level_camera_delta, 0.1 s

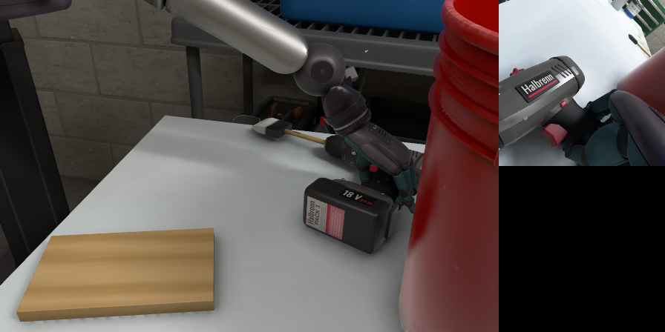R 212 441 603, 0 100 -3, 93 -1 -37, 24, tips 25 31 124, 25 77 129, 5 63 121, -14 63 119, -29 101 104. Camera 458, -1 53 85, 100 1 0

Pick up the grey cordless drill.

R499481502500500503485t499539481i499482498m500486492r502485493l501503498
